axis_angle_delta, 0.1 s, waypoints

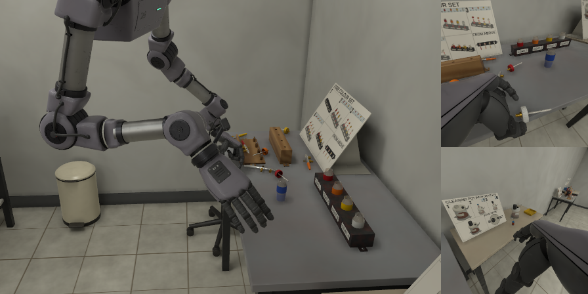R 389 -301 317, 36 30 -88, 65 -76 0, 96, tips 15 -12 123, 26 105 124, 5 106 125, -16 106 122, -40 102 103. L 241 421 40, 5 -50 -87, -96 -25 9, 28, tips 15 -17 124, 23 -77 126, 5 -43 74, -11 -40 66, -27 -38 59. Base. Camera 463 -1105 826, -16 90 -42, 98 18 1

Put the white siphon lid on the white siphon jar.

right position: 0.0 0.0 0.0; rotation: 0.90 0.32 0.31 0.1; thumb: 0.0 0.0 0.0; index: 0.0 0.0 0.0; ring: 0.0 0.0 0.0
left position: 0.0 -0.7 -1.4; rotation: 0.61 -0.04 -0.79 0.8; thumb: 0.0 -0.1 0.0; index: 0.0 0.1 0.0; middle: 0.0 0.0 0.0; ring: 0.0 0.0 -0.1; little: 0.0 0.0 -0.1
base: 0.0 0.0 0.0
